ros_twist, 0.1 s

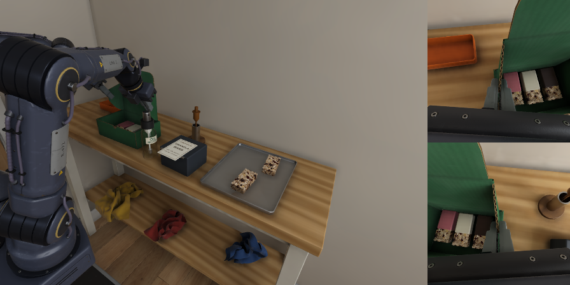R 513 -105 149, 56 13 -82, 22 -97 0, 2. L 511 114 149, 56 -13 -82, -22 -98 0, 2. Base. Camera -54 -710 460, 76 42 -49, 51 -86 6

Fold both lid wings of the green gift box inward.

right_twist: {linear: {x: -0.023, y: 0.040, z: -0.012}, angular: {x: 0.05, y: -0.20, z: -0.62}}
right_gripper: {position: 0.003}
left_twist: {linear: {x: -0.020, y: -0.026, z: -0.012}, angular: {x: -0.03, y: -0.27, z: 0.69}}
left_gripper: {position: 0.003}
cmd_vel: {linear: {x: 0.000, y: 0.000}, angular: {z: 0.00}}
